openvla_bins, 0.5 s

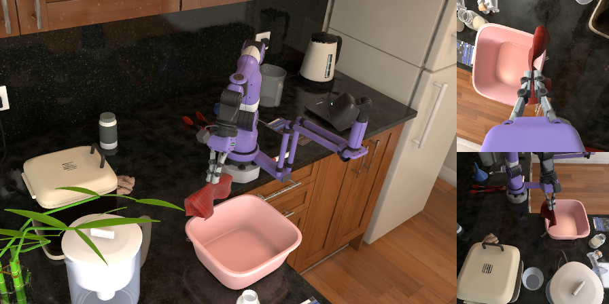R -39 65 1237, -22 95 20, -86 -29 43, 3. Camera 973, 10 -82 -56

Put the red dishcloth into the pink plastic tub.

188 179 123 132 92 100 0
